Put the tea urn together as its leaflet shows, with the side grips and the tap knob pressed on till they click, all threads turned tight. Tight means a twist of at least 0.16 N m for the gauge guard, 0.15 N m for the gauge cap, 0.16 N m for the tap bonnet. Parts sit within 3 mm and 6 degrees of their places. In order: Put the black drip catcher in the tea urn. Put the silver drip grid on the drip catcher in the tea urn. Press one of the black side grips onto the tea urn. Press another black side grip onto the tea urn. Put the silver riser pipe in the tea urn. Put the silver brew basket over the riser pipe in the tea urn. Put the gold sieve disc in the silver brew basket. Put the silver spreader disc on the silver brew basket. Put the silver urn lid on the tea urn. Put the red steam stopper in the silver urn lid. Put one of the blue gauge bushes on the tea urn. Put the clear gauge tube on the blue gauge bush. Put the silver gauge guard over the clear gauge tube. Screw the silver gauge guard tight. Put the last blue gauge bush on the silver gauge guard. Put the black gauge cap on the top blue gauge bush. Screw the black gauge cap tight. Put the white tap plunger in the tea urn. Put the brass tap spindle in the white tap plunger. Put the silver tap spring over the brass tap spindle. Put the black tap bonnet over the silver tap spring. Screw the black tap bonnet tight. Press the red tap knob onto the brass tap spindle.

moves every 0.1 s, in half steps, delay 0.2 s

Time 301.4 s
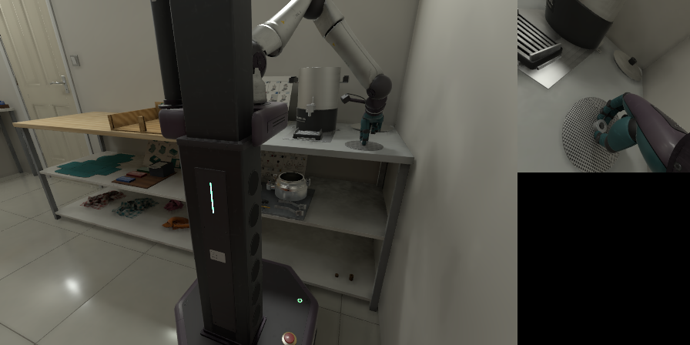C522 R604562484500600500536500593018t515530624i524564625m506563625r490540564l478539558e544445480

Rr500500497l501500498
Rr500500497l500500498
Rr500500497l500500498
R498488499
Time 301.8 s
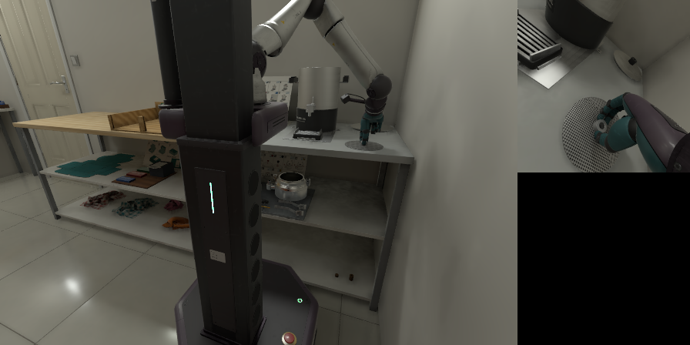C522 R604562484500600500536500593018t515531624i524563625m506563625r490540561l479540555e544445480

R498470499r500501498l500501498
R492442506
R481414517e444444497
R470392532t502518494m499491496r500501499l500501499e423430496
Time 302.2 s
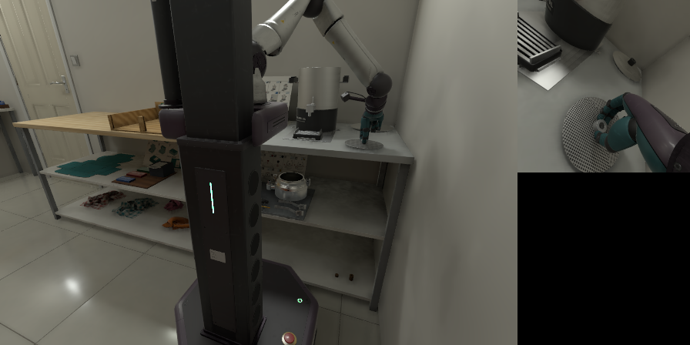C522 R604560484500600500536500593018t515531624i524563625m506563625r490540558l479541552e543444480

R462380542e408424491
R458374547e402422483
R456372546r499501499e399426475
R454372547501500503500
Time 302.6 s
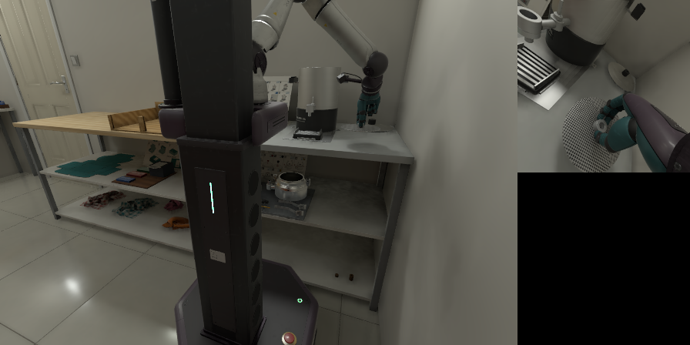C522 R599543489501600500536500593018t516531624i524564625m506563625r490541557l478542551e532433479

R454372547
R456372548
R456372548e408450453
R456372548e415458453
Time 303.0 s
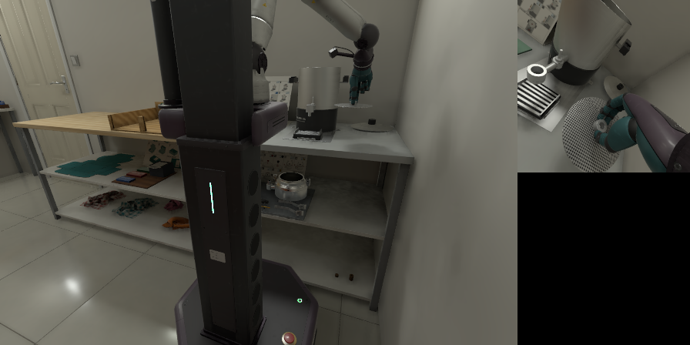C522 R592522498500600500536500593018t516531624i524564625m506563625r490542556l478542551e515421474

R455374550e421464453
R457378557
R459384568
R462398584
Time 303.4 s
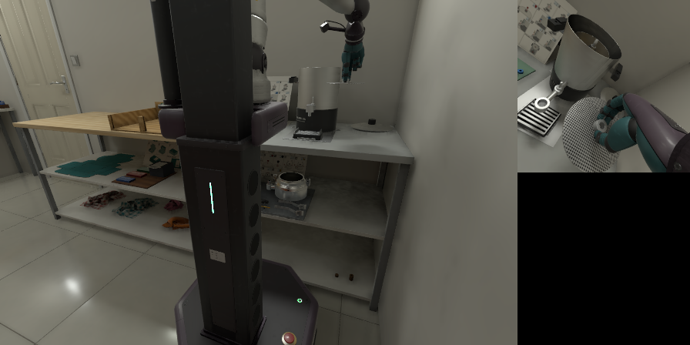C522 R585501506500600500536500593018t516531624i524564625m506563625r490542556l478542551e501414466

R465414600
R470434617e476516538
R477456627500500500500e485528561
R482476636e495538576
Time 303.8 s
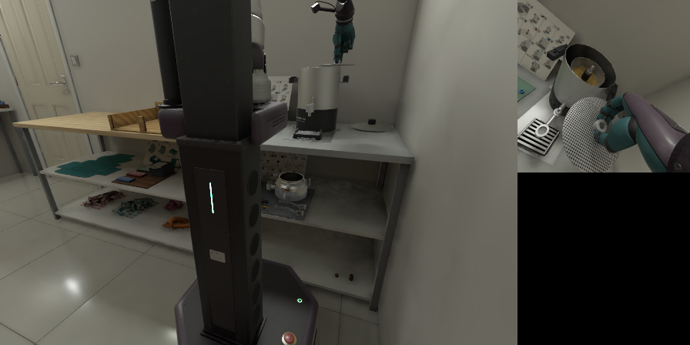C522 R579485520500600500536500593018t516531624i524564625m506563625r490542556l478542551e493411462

R487492640t501517495i498492498r500501499e505546582
R490502638e511552584
R492506639
R492510633
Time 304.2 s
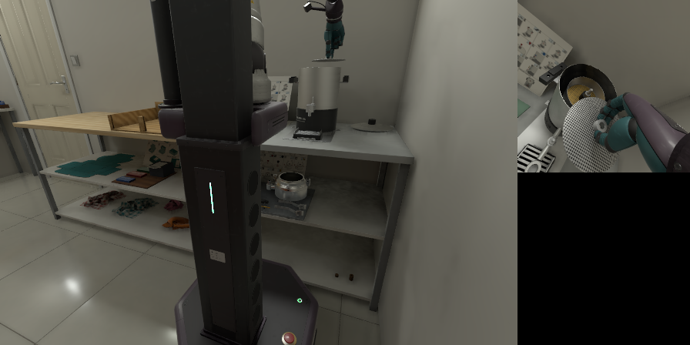C522 R576481543500600499536501593018t516531624i523564625m506563625r490542556l478542551e492417473

R493516625
R496524596
R497532558
R500530525
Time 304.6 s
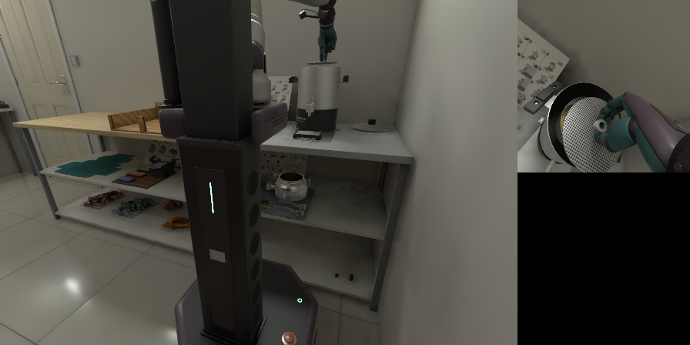C522 R574483564500600499536501593018t516531624i523564625m506563625r490543556l478542551e495426486

hold
R500508500
hold
Rt500517495i499491497m500491497
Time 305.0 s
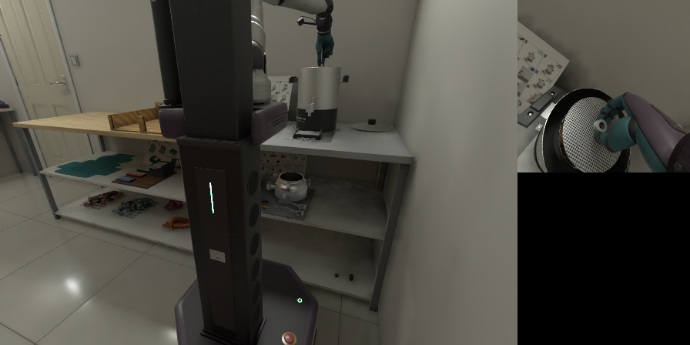C522 R574488570500600500536500593018t516531624i523564625m506563625r490543556l478542551e497430490

hold
hold
hold
hold
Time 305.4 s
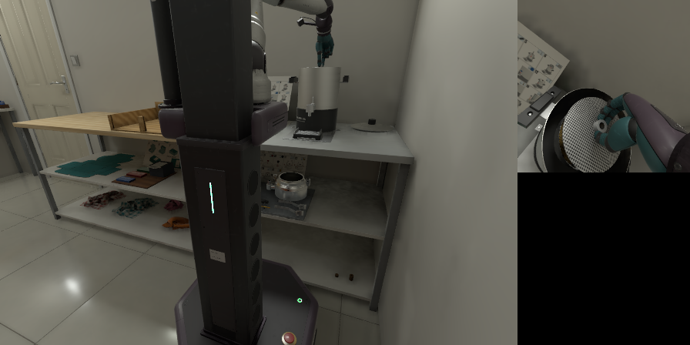C522 R574488570500600500536500593018t515531624i523564625m506563626r490543556l478542551e497430490

R501498496
R502498494
hold
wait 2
R501504498499500497500
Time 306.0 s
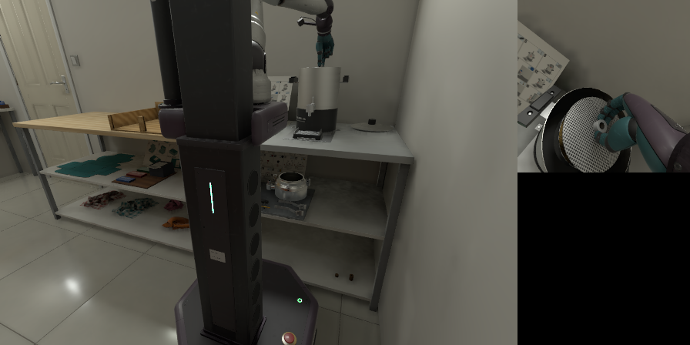C522 R574488570500600500536500593018t515531624i523564625m506563626r490543556l478542551e497430490

R499510496499500496500
R499516496e490508509
R499520496499500497500e492510510
R501528498
R500536500
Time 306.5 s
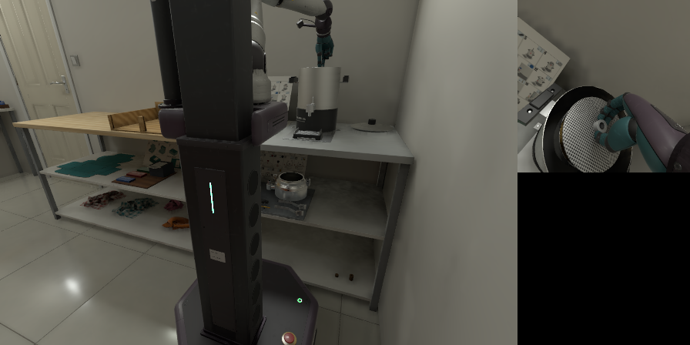C522 R574490569502600500536500593018t515531624i523564625m506563626r490543556l478542551e496430491

R498534499
R499526497
hold
hold
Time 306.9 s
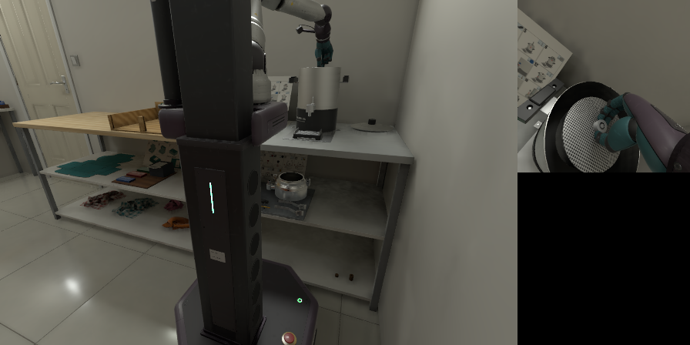C522 R574495570502600499536500593018t515531624i523564625m506563626r490543556l478542551e495432492

hold
R501500498
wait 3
Rt500509498i500496499m500496498
Rt500501500i500500501m500499500
Rt500498500i500502500m500502500
Rt500496500i500504500m500504500
Rt500490499i500510499m500511499r500499502l500499501
Ri500509500r500497503l500500503
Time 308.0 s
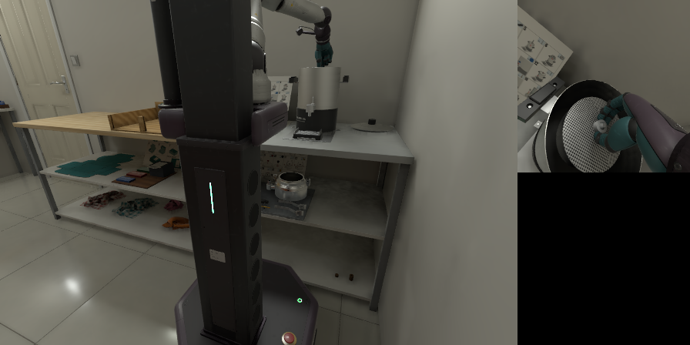C522 R574497570502600499536500593021t515529625i523565626m506564626r490543556l478542551e495432492

Rt500495500i500504500m500505500r500498506l500499504
Rr500499504
R501492498l501498504
R501482498t500501500r500500502
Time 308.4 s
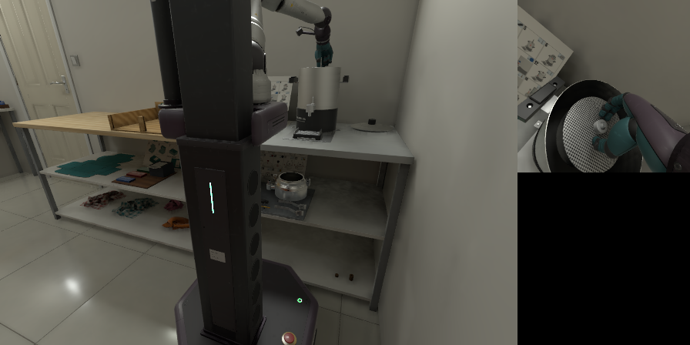C522 R574497570502600499536500593039t515520624i524574625m506574625r490540559l478541554e495432492

R501466498r500500502l501499503
R499450496r500500502
R501446496r500500502
R501450496r500500502l500500501
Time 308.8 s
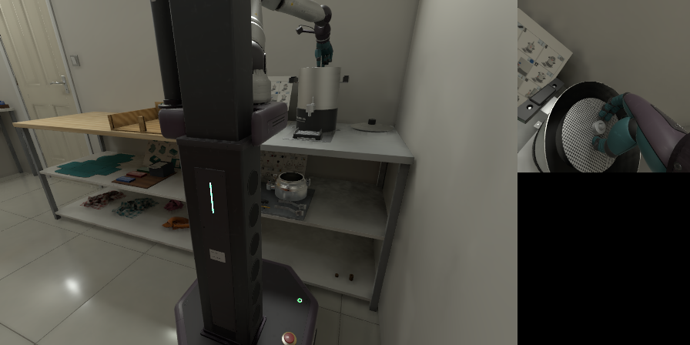C522 R574495570502600499536500593038t515520624i524573625m506574625r490540563l479539558e495432492

R501466498
R501480498
hold
hold
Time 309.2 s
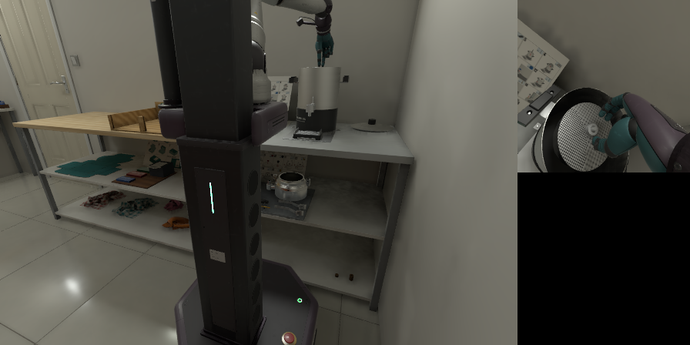C522 R574487570502600499536500593038t515520624i524573625m506574625r490540565l478539559e496430490

hold
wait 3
R516488491t500495500i500505500m500505500
R537478485503500499500
R568462475504500499500e546508501
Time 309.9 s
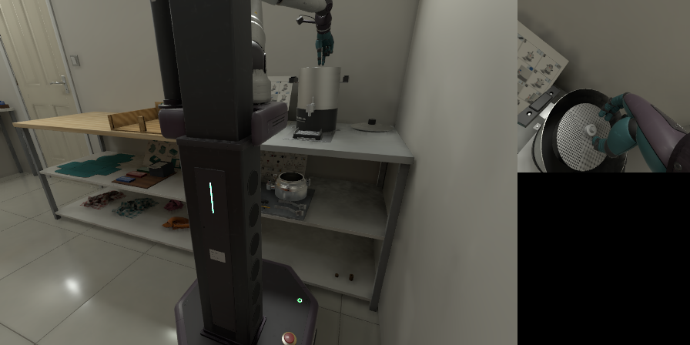C522 R574486570502600499536500593038t515520624i524573625m506574625r490540566l478539560e496430490

R590450468506500500500
R611446460507500498500
R621450457507500498500
R628476454507500498500
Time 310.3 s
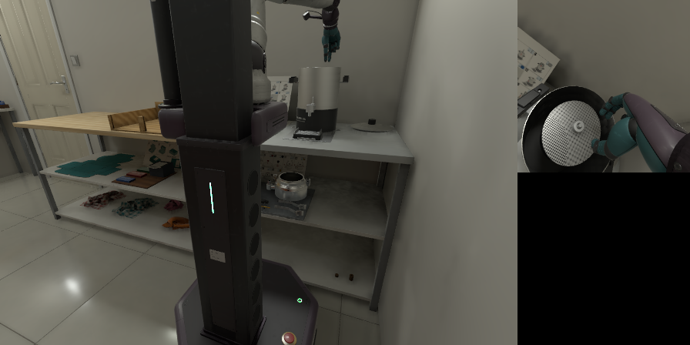C522 R583481567502600501536499593048t515516624i524578625m506579625r490540566l478539560e502431490

R628508454509500499500
R619548457510500497500e591542496
R606580463510500497500e577546499
R590604468510500497500e564546503
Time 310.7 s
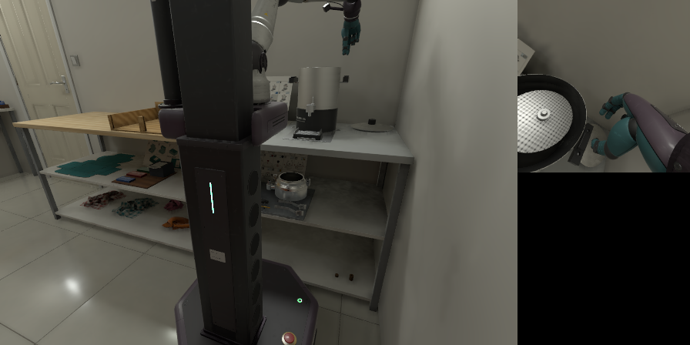C522 R603476561503600504536495593048t515516624i524578625m506579625r490540566l478539560e518434488

R578616470e558546503
R571622472507500498500e556550503
R568626475507500498500
R565626476508500496500
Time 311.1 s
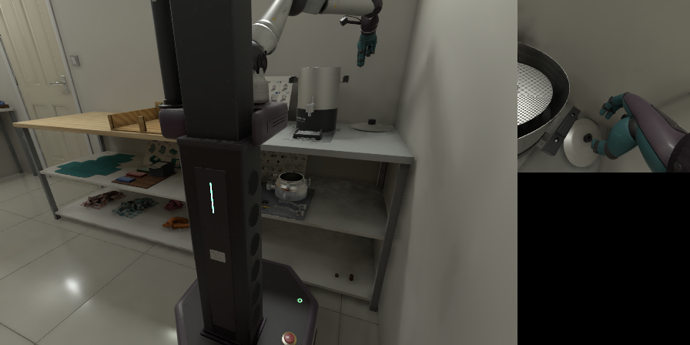C522 R620491556504599509536490593048t515515624i524578625m506579625r490540566l478539560e530442488

R565626476508500496500
R564620476507500498500
R559610476507500498500
R547586480
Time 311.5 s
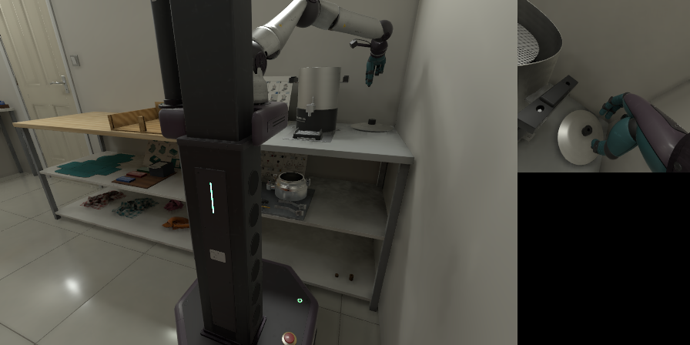C522 R631512552505599513535486593048t515515624i524578625m506579625r490540566l478539560e540451488

R531562485e531548496
R515534493
hold
R501504498
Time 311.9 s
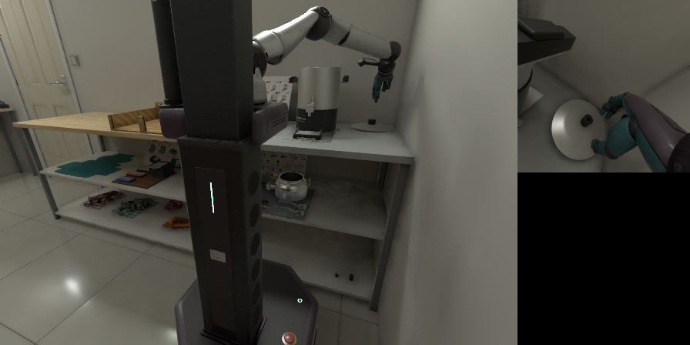C522 R640528549506599515535484592048t515515624i524578625m506579625r490540566l478539560e549461486

hold
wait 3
R496498501
hold
hold
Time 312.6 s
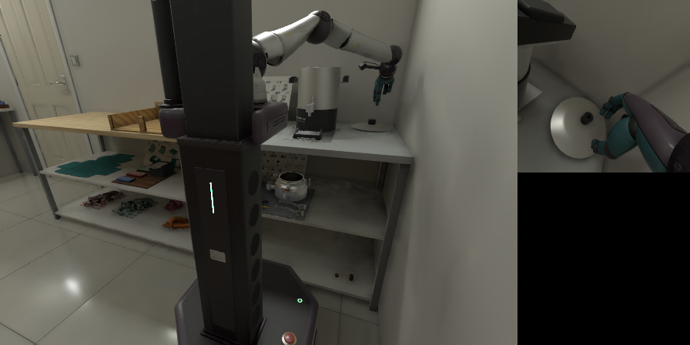C522 R641530549506599516535483592048t515515624i524578625m506579625r490540566l478539560e550463486

hold
hold
B504500500
B516501500
B530502501
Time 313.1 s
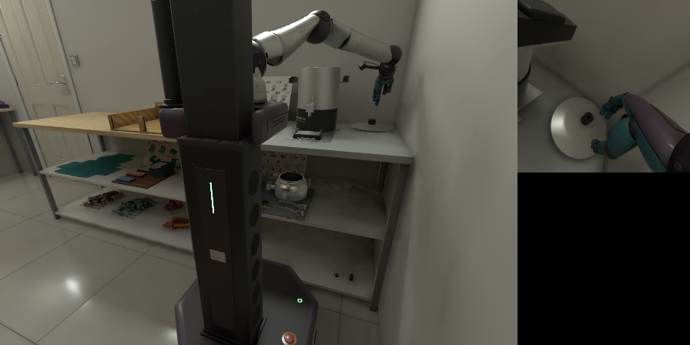C522 R640530549506599516535483592048t515515624i524578625m506579625r490540566l478539560e550462486

R501502504500500500500 B538502501
B537502501
B527501500
hold
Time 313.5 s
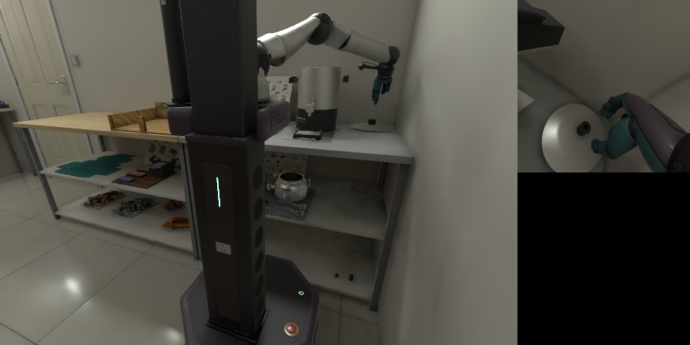C522 R643530560506599516535483592048t515515624i524578625m506579625r490540566l478539560e553463497

hold
hold
hold
hold
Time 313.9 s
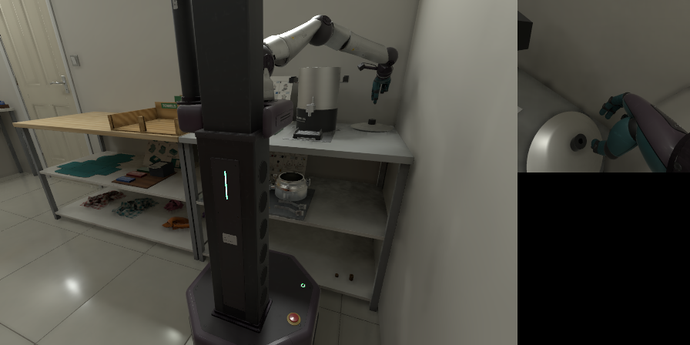C522 R646530566506599516535483592048t515515624i524578625m506579625r490540566l478539560e555462503

hold
hold
R499500497
R499518497
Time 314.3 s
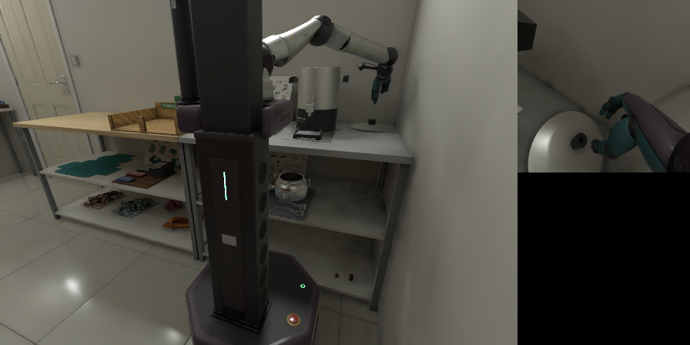C522 R646530566506599516535483592048t515515624i524578625m506579625r490540566l478539560e555462503

R499542497
R499572496
R499590496500502500500
R499586496
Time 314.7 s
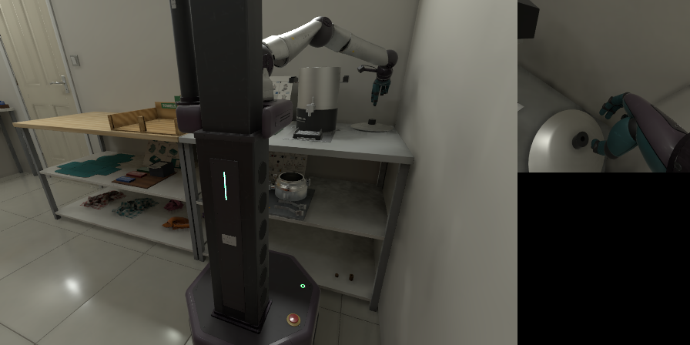C522 R646534566506599516535483592048t515515624i524578625m506579625r490540566l478539560e556463503

R499566497
R499538497
hold
hold
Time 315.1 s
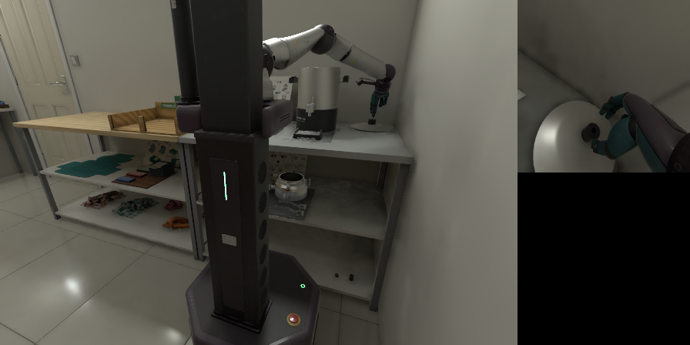C522 R646547566506599516536483592048t515515624i524578625m506579625r490540566l478539560e558469503

hold
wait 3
R498506499
R498516499
R498528499
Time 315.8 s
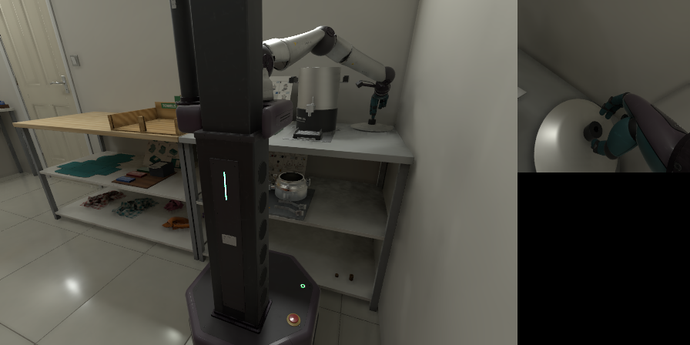C522 R646548566506599516536483592048t515515624i524578625m506579625r490540566l478539560e559471503

R499534497t500507500i500495500m500495500
R499532497e505526504
R499524497t500506500i500496500m500495500
R498514499t500504500i500496500m500495500
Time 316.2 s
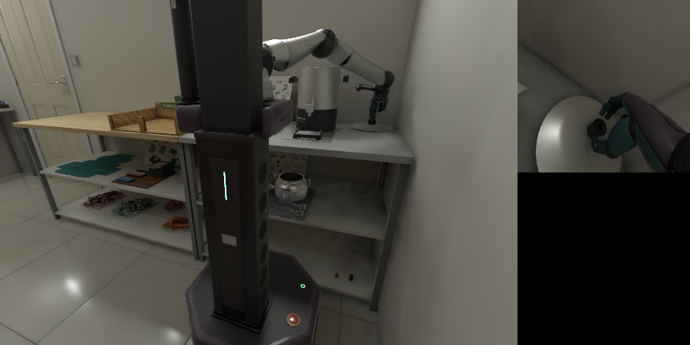C522 R646553566506599516536483592042t515519624i524575625m506576625r490540566l478539560e559473503

Rt500504500i500496500m500495500
Rt500504500i500496500m501495500
Rt500499500i500496500m501499500
Rt501510498m500495498l500500499
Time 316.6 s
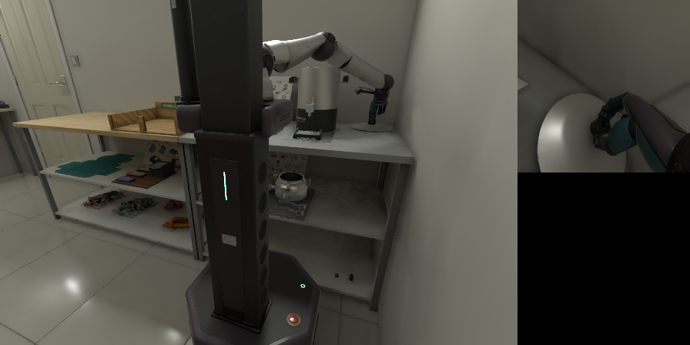C522 R646556566506599516536483592031t515524625i524570625m506570626r490540566l478539560e560475504

Rt502521494i499492498m499491496r500500497l501500497
Rt503529490i498488496m499487495
Rr500500497l501501497
Ri498486496m500486495r500500497l501501498
Rl500500498
Rr500500497l500500498
